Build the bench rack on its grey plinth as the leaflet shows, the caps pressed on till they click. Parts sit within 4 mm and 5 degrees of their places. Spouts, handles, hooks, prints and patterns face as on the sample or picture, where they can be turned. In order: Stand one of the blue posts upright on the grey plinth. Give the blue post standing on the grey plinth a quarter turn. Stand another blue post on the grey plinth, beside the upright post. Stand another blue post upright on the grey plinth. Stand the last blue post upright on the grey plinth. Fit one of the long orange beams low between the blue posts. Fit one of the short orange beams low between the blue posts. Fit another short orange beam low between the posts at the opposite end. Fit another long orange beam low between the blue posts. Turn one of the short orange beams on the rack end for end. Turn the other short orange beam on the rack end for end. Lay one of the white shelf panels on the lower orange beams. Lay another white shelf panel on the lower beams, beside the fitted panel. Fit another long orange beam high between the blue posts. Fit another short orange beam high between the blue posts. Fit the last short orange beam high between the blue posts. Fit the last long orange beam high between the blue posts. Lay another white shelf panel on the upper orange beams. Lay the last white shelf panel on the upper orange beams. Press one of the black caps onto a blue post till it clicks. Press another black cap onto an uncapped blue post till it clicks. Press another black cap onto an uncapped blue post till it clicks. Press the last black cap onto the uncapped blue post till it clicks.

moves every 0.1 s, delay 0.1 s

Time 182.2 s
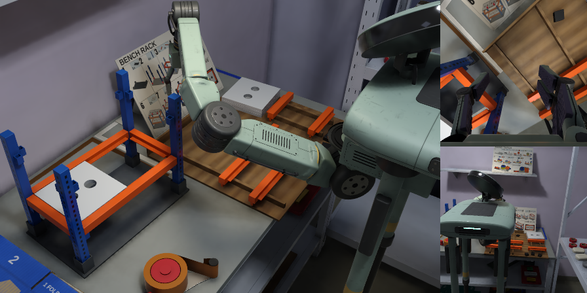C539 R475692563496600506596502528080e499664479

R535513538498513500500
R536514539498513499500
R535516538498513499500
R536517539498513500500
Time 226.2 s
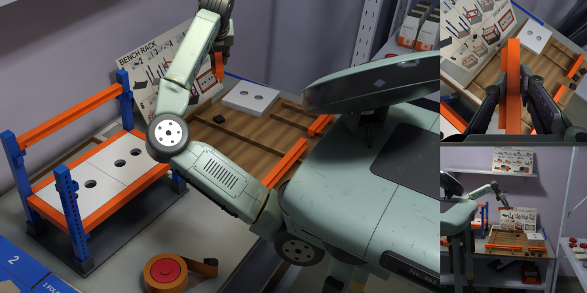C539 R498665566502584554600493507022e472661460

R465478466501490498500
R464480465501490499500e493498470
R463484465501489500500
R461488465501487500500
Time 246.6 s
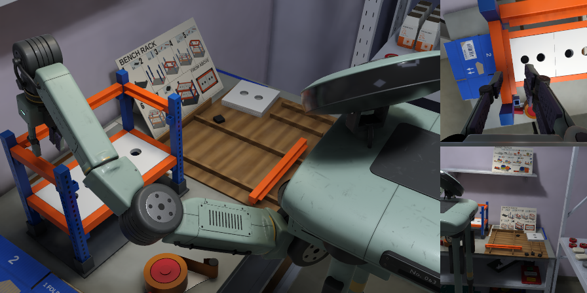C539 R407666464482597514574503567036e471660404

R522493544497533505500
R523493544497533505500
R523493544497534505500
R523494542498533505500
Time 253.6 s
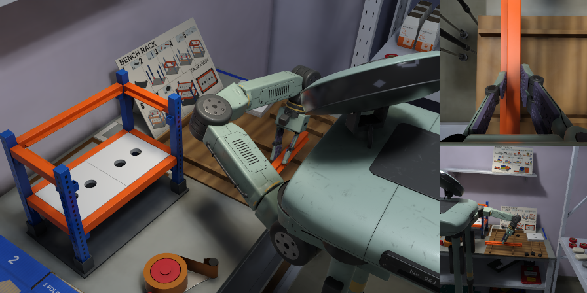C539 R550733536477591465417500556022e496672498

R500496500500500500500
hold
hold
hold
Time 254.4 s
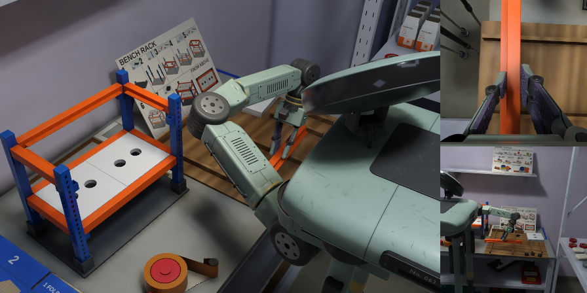C539 R548727535478592466414499551022e495670496

R479463487509482499500e477472463
R476458485510480499500
R475456484511478499500
R476458484510478499500e477491459
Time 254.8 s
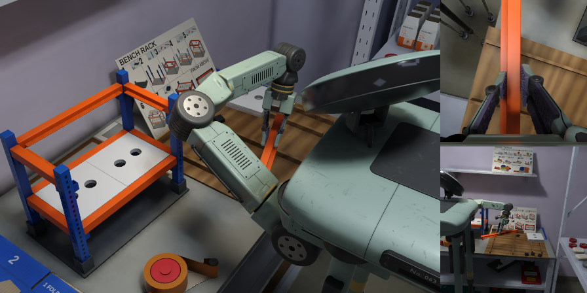C539 R540713530487596474404494529022e485659481

R476459483509478498500e479496461
R475461484509478498500
R476463483509478498500
R477465483509478498500
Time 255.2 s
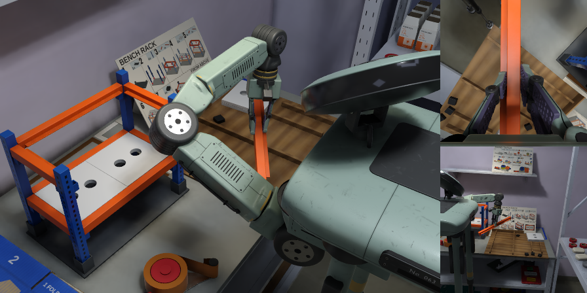C539 R528693522497599488400496491022e477654462

R477467483508477497500
R477469483507477497500
R477472483506477497500
R476474482506477497500e499493459
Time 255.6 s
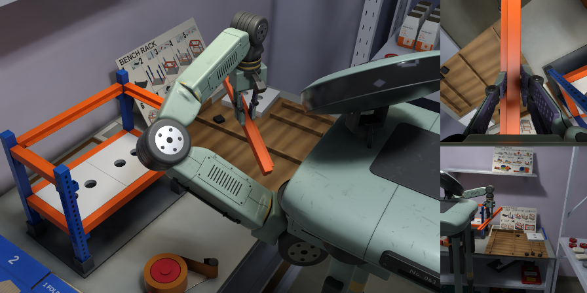C539 R519681515502600499408502462022e473650443

R476476482505477496500e501494460
R476478482504477496500
R476481482504476495500
R476483482504476495500
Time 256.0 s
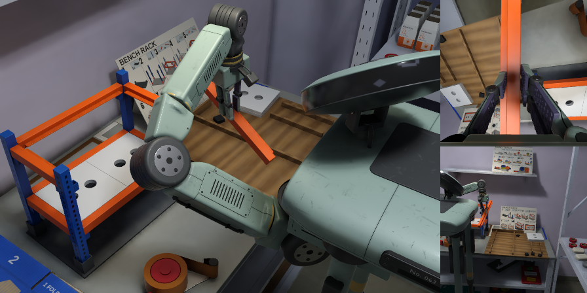C539 R509671507507599509427511433022e473648426

R475486482503476495500
R475488483502477494500
R476491484501477494500e507499472
R476493484500477494500e509498474
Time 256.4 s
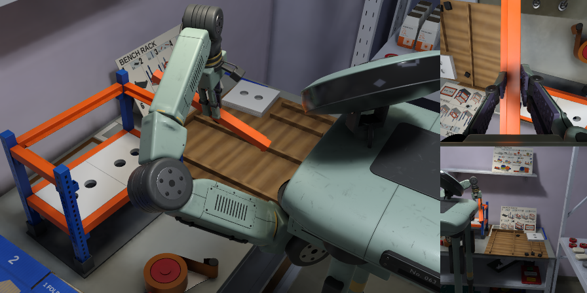C539 R497664499511598518461521410022e474649412

R475494484500476493500e508500475
R475496484500477493500e501508482
R474498484499477493500e496513486
R475501485499478492500
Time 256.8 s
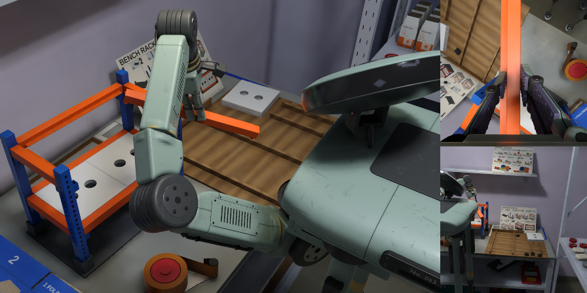C539 R486662492514596523497523403022e477650402

R475502486498477492500
R474503486498477492500
R474504486498478492500
R475505487499479491500
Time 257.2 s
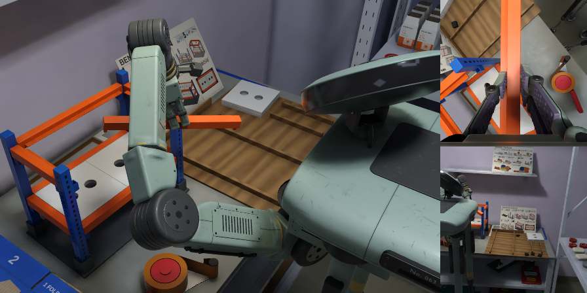C539 R475663485518595526532519407022e478653395

R475505487499479492500
R475505487498479492500
R476505488498480492500e507499489
R477506489499481492500e506499490
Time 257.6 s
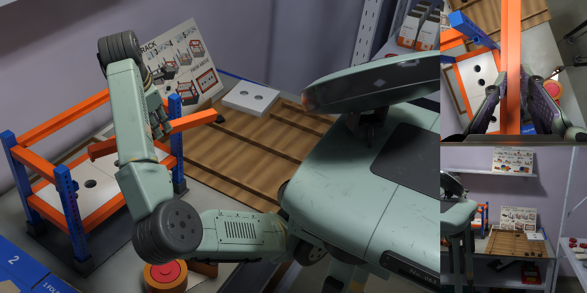C539 R465665480522593530561511422022e480655390

R478505490499482493500
R482505491499485494500
R486503493499489495500
R491502495499493497500
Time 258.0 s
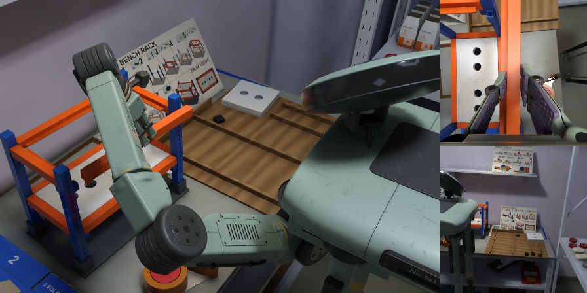C539 R456668475523591534580502439022e482655386

R496501498
R499500500500499500500
hold
hold
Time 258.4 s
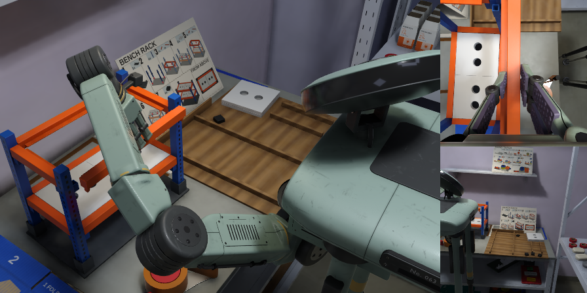C539 R454668475524591535582500443022e482655386

R496500503500499500500
R492502506499498500500
R489502509499497500500e492504511
R489500510500497500500e488509512
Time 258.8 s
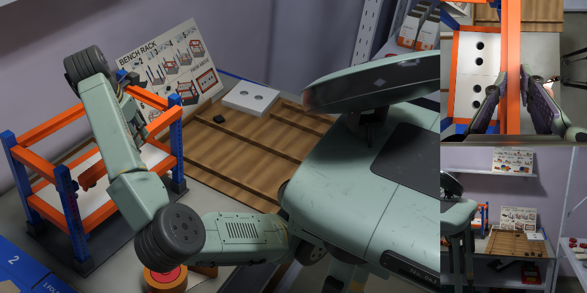C539 R452669476523591535583500444022e481655387

R492499510e490507511
R495499509
R494500508500502500500
R493500508500504500500
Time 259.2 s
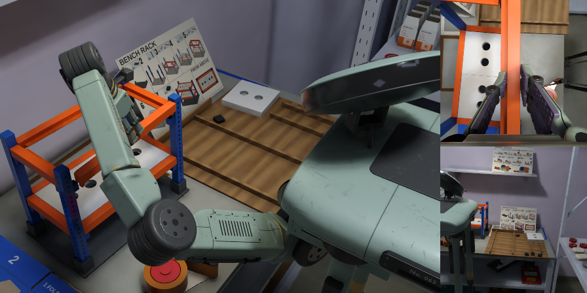C539 R448669480523591535584500446022e477657392

R491502506500505500500
R492505504500505500500
R495508501
R499510500
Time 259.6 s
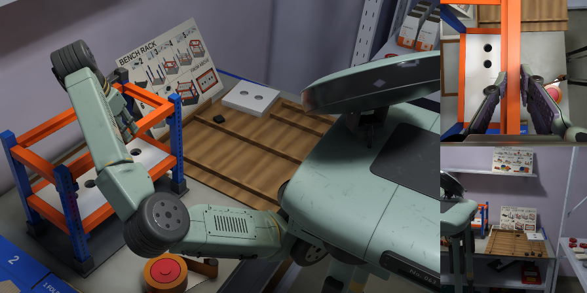C539 R445670483525591533580499441022e474658397

R500510499
R500508499
R500505500
hold
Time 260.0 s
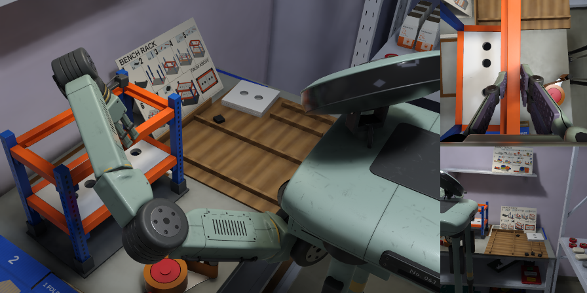C539 R445675483525591533580500440022e473661395

hold
R500501500500500500514
hold
hold
hold
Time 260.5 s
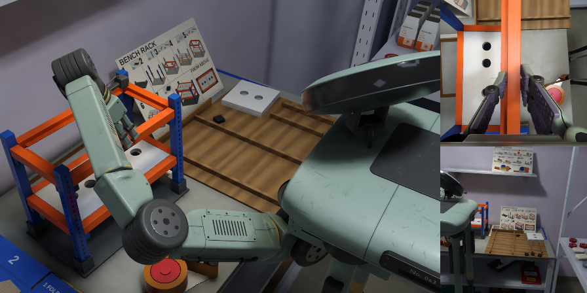C539 R445675483525591533580500440026e473661395

hold
hold
R500496500
R500490501
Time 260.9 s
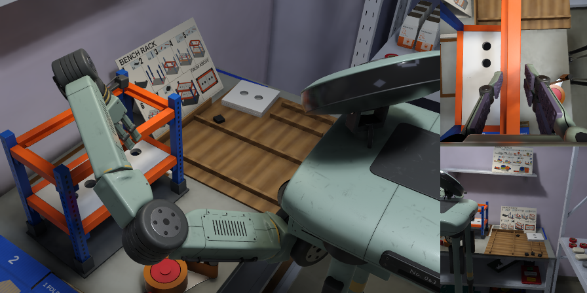C539 R445675483525591533580500440036e473661395

R502484504
R506480510499501500500
R513483521498502500540
R523490534497503499540
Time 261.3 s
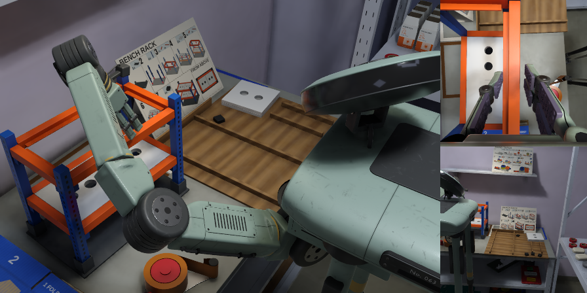C539 R447668486526591532580499440036e473658399

R530496543498504499540e497488529
R533499546498504499540e494496532
R533500545499503499540e491503535
R532502545500503499540
